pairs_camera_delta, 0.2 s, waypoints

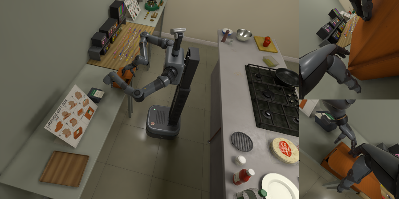R -210 -248 1662, -6 63 78, -99 -14 4, 96, tips 17 -13 122, 29 106 123, 6 107 125, -18 107 121. L -390 -186 1714, -10 44 89, 10 90 -43, 96, tips 17 13 122, 29 -106 123, 6 -107 125, -18 -107 121. Base. Camera 2161, 7 -62 -78

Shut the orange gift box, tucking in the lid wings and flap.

R: position x=+0 y=-1 z=+0 rotation rx=-0.4 ry=+1.3 rz=-1.0 thumb thumb_x=+0 thumb_y=+0 thumb_z=+0 index index_x=+0 index_y=-1 index_z=+1 middle middle_x=+0 middle_y=+0 middle_z=+0 | L: position x=+5 y=+2 z=+0 rotation rx=+0.0 ry=-0.2 rz=-0.2 thumb thumb_x=+0 thumb_y=+0 thumb_z=+0 index index_x=+0 index_y=+0 index_z=+1 middle middle_x=+0 middle_y=+0 middle_z=+0 ring ring_x=+1 ring_y=+1 ring_z=+0 | base forward=+0 left=+0 turn_left=+0.0
